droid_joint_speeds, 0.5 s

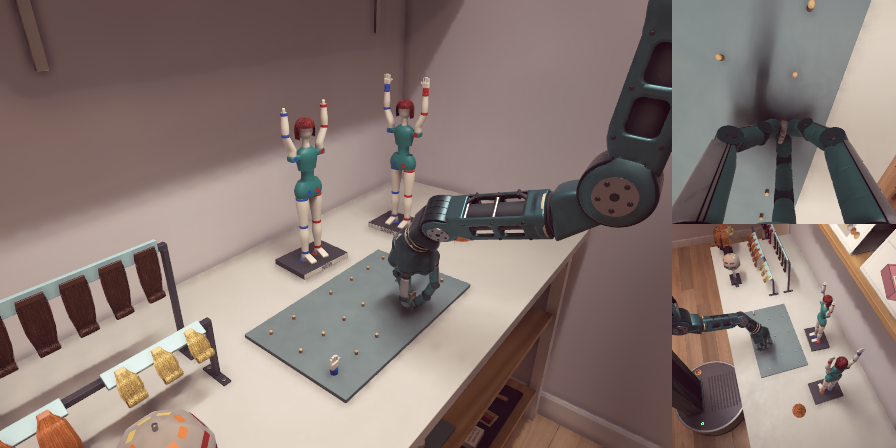R joints -6 -2 75 -33 -37 -139, 420 -13 32, 4 -10 -99, -96 28 -7, 7, tips 0 -13 153, 9 5 152, -9 5 151. Torso joints 832. Base. Camera -10 674 596, 61 -66 -44, -74 -67 -2

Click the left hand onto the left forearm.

[0.00, -0.04, 0.17, 0.09, -0.11, -0.11, 1.00, 0.000, -0.005, 0.005, 0.008, 0.004, 0.007, -0.008, 0.004, 0.007, 0.000, 0.000, 0.000, 0.000]
